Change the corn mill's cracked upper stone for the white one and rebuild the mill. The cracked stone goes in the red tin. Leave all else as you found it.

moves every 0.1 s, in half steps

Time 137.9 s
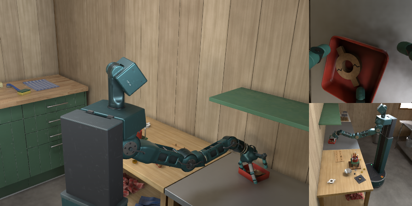C519 R638716618541591503413540473121t500433652i567538649m446531652e542680581

hold
hold
hold
hold
hold
Rm491505499
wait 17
Rm492505498
hold
R497502501
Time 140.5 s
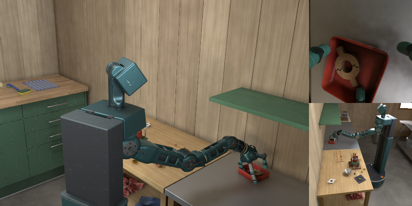C519 R638716618541591503412540473122t500433652i567538649m444532652e542680581

R497482501m493504499
R496464505
R494458508m499501500
R484464519t500499500i497498501m501499501
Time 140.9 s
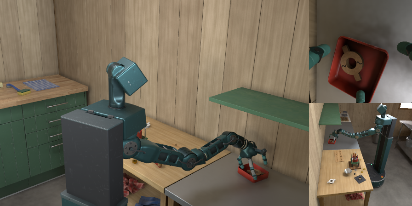C519 R637711619541591502412540473127t500433652i567538649m438536651e542679582

R469466536500498500500i495497502
R455468556500496500500t500499500i495497502
R441468571497494501500t500499500i496498502m501499501
R432468580499492502500
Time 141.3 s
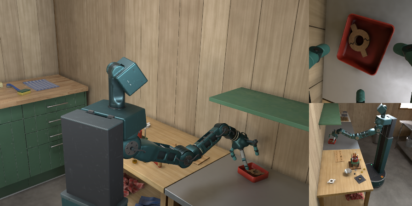C519 R627703632541591503413540469123t500432652i561535651m440535652e538679588

R429468581500488500500i498499501
R428472583500486500500
R428474583500484500500
R430474584500482500500
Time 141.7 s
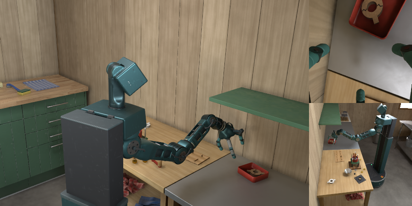C519 R613698648540591507417540462122t500431652i560535652m440535652e531679596

R430474584500480500500
R428476583500476500500
R428476583500474500500
R430476584499474502500
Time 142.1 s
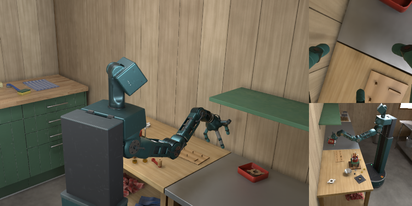C519 R598692666539591513424540448122t500431652i560535652m440535653e524677604

R430476584501474503500
R434474581502476501500
R439476575500478500500
R449476564500484500500
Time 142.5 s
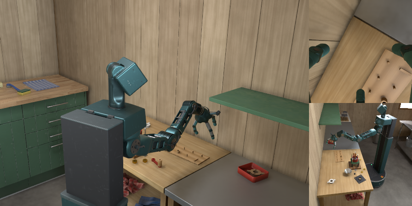C519 R583687685535591520435539435122t500431652i560535652m440535653e519671611

R460480550502488501500
R476486531
R491494513
R499498502500500500500
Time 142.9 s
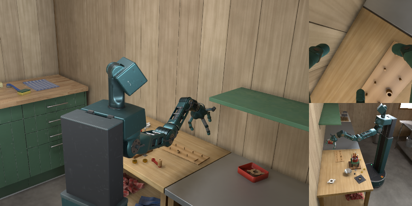C519 R578684690534591522438539433122t500431652i560535652m440535653e516666615

hold
hold
B500500501
B500500507
B500500515
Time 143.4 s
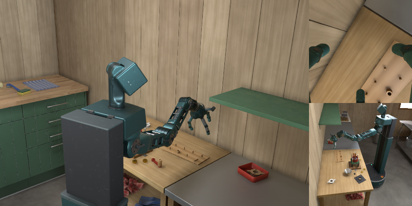C519 R576684692534591522438539432122t500431652i560535652m440535653e516666615

B501500525
R496500503 B501500533
B501500541
B501500547
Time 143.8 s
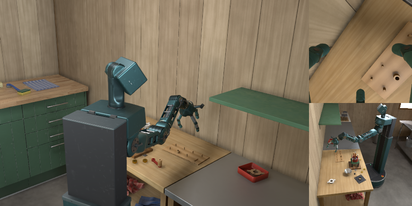C519 R562684701532591525444539427122t500431652i560535652m440535653e508666620

B501500553
B501500560
R497500500 B501500566
B501500571
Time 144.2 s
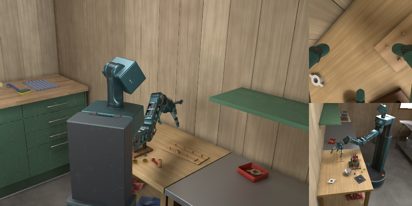C519 R531684716527591530458539418122t500431652i560535652m440535653e491666626

R497500500500498500500 B501500575
B502500579
R500500500 B502500582
B502500584
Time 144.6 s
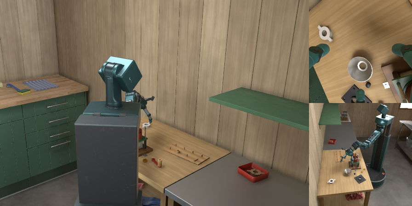C519 R479684727518591536481539410122t500431652i560535652m440535653e468666630

B501500585
B502500585
B502500585
B502500584
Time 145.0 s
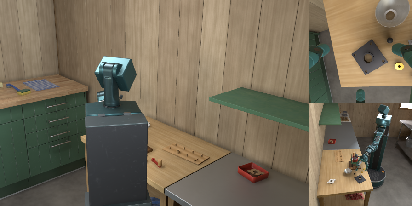C519 R429684725509591540504539408122t500431652i560535652m440535653e443666629

B501500583
B501500580
B501500575
B502500570
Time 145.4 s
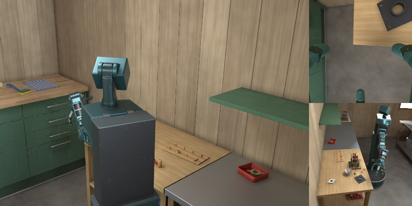C519 R385684712499591541525539412122t500431652i560535652m440535653e420666621

B502500565
R502500502 B501500560
B501500553
B501500547
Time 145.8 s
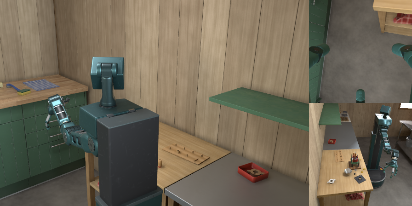C519 R355684697493591540540539417122t500431652i560535652m440535653e404666612

B501500539
R502500502 B501500532
B501500523
B500500515
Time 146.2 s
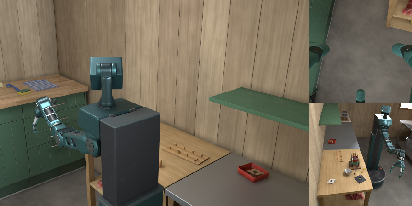C519 R341684687489591539547539421122t500431652i560535652m440535653e396666606

R504500503500502500500 B500500507
B502500502
B508500499
B515500499
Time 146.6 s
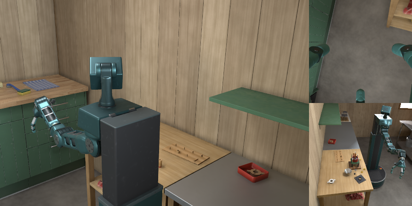C519 R339684688489591539546540421122t500431652i560535652m440535653e394666606

B523500499
B529500499
B535500499
B541500499
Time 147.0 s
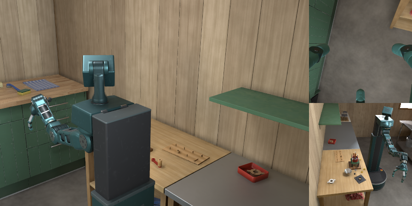C519 R332684696489591539546540421122t500431652i560535652m440535653e386666615

B547500498
B553500498
B557500498
B561500497
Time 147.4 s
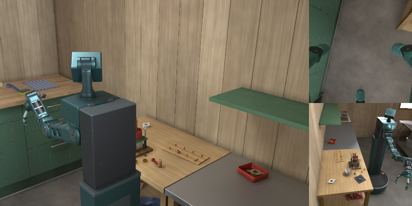C519 R316684715489591539546539420122t500431652i560535652m440535653e372666631

B565500497
B568500497
B571500497
B573500497
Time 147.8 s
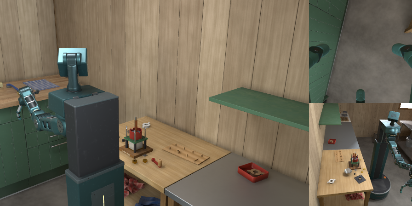C519 R300684734490591539545540420122t500431652i560535652m440535653e353666653

B575500497
B575500497
B574500496
B574500497
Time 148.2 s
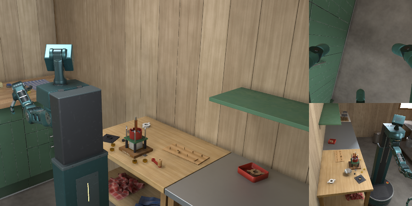C519 R277684762490591539545539420122t500431652i560535652m440535653e332666677

B573500497
B570500497
B568499497
B565499497
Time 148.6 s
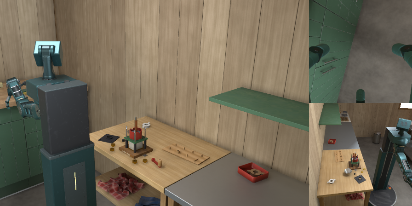C519 R261684783491591539544539419122t500431652i560535652m440535653e313666700

B561500499
B556500500
B551500499
B546500498
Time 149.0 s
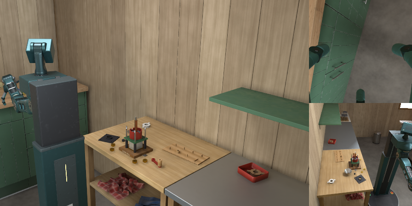C519 R244684803491591539543539419122t500431652i560535652m440535653e297666718

B540500498
R502498498 B534500498
B528500498
B521500499
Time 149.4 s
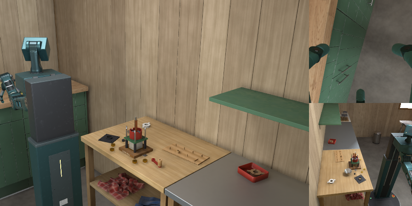C519 R236685814491591539543539419122t500431652i560535652m440535653e288666730

B514500500
B507500500
B502500498
B500500492
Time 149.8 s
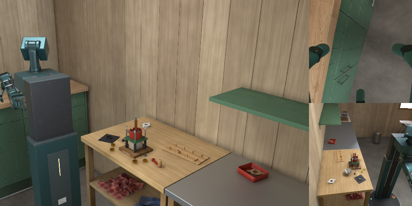C519 R234684817491591540543539419122t500431652i560535652m440535653e285666733

B500500484
B500500475
R502502504 B500500468
B500500460
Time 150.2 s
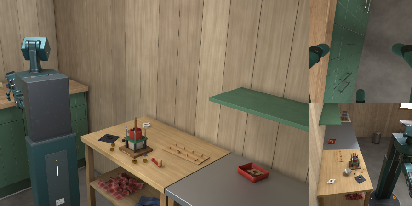C519 R248684825494591540536539416122t500431652i560535652m440535653e291666737

R504498500 B500500453
B500500446
R502500500 B500500441
B500500435
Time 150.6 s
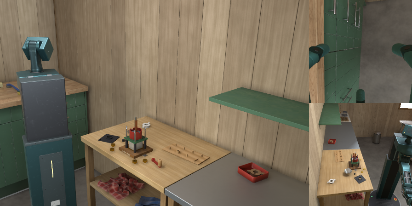C519 R273684838500591541524539411122t500431652i560535652m440535653e304666745

B500500430
R502500500 B500500425
B500500422
B500500419
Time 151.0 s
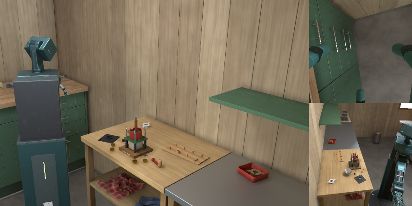C519 R314684851509591540505539408122t500431652i560535652m440535653e325666753

B500500416
B500500415
B500500414
R502498499 B500500414
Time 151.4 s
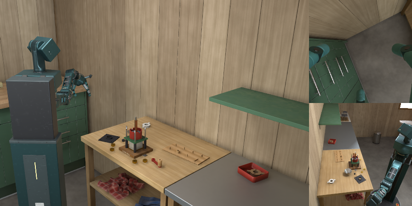C519 R370684853519591536479539411122t500431652i560535652m440535653e350666757

B500500415
B500500416
B500500419
R499500501 B500500422
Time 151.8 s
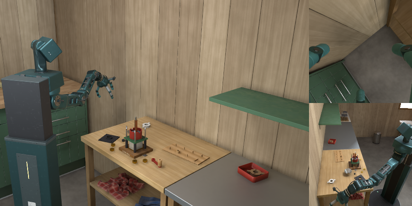C519 R418684842527591530458539418122t500431652i560535652m440535653e375666754

B500500427
B500500431
B500500436
B500500442
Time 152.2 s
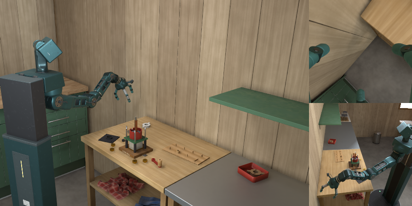C519 R450684828532591525444539427122t500431652i560535652m440535653e395666747

B500500449
R497500501 B500500456
B500500463
B500500470
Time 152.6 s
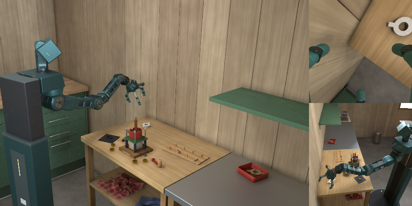C519 R472684813535591520435539435122t500431652i560535652m440535653e407666740

R497500501 B500500477
B500500486
R497500503 B500500494
hold
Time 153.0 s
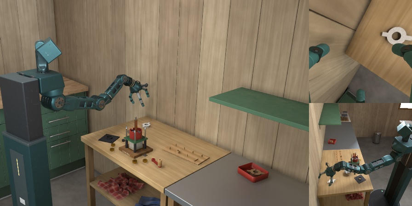C519 R479684807536591518432539439122t500431652i560535652m440535653e411666737

hold
hold
hold
R509514486502502501500t500501500i497498500m502499500
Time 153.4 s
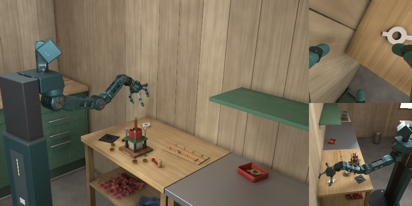C519 R479684807536591518432539439122t500431652i560535652m440535653e411666737

R519528473502506501500t500507500i492496500m507496500
R529546458504512501500t500511500i489493500m510494500
R537556448506516502500t500510500i489493500m510494500
R542566439507520505500t500507500i490494500m510494500
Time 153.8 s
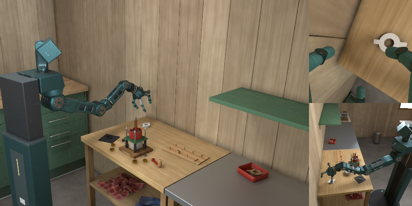C519 R486695798537591518426540447097t500442652i548528652m450529652e413674732

R542564439507522505500t500504500i495497500m504497500
R539558442507520503500t500505500i497498500m504497500
R534550451506514502500t500502500m501500500
R524540464504510501500t500500501i492496500m508496500
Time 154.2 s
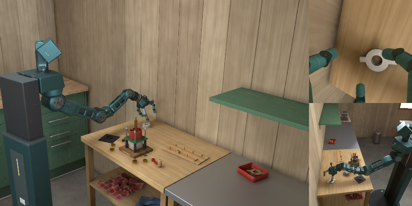C519 R494706786536591518419541459088t500446652i544525652m455526652e415683725

R516528474t500502500i499499500m502499500
R509514486500502500500t500505500i496497500m504497500
Rt500513498i490494498m511494498
Rt500502500i502501500m499501500
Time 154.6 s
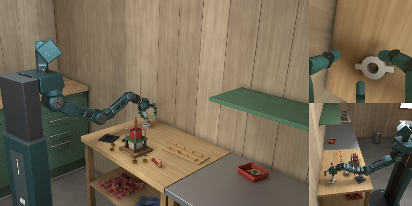C519 R496709784537591518418541460070t500454652i536521651m463521652e415685723

hold
hold
hold
R497514501
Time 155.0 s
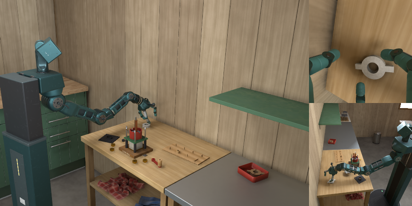C519 R496709784537591518418541460082t500450652i543525652m457525653e415685723

R496528505
R495538507
R495536507
R496534505
